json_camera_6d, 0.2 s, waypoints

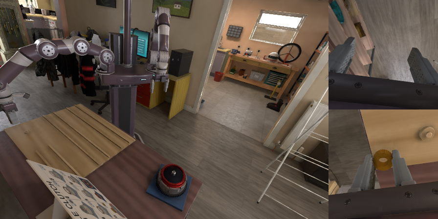R -838 60 843, -15 85 51, 82 39 -41, 32. L -39 -132 1041, -15 85 51, 87 -13 47, 94. Base. Camera 665, 15 -85 -51
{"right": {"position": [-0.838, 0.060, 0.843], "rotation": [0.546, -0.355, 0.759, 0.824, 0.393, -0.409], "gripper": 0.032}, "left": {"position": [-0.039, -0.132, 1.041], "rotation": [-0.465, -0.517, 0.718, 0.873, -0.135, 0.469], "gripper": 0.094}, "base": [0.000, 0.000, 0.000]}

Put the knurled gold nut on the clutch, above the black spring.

{"right": {"position": [-0.803, 0.038, 0.830], "rotation": [0.469, -0.393, 0.791, 0.870, 0.360, -0.337], "gripper": 0.000}, "left": {"position": [-0.038, -0.133, 1.041], "rotation": [-0.465, -0.516, 0.719, 0.873, -0.133, 0.470], "gripper": 0.094}, "base": [-0.001, 0.000, 0.000]}
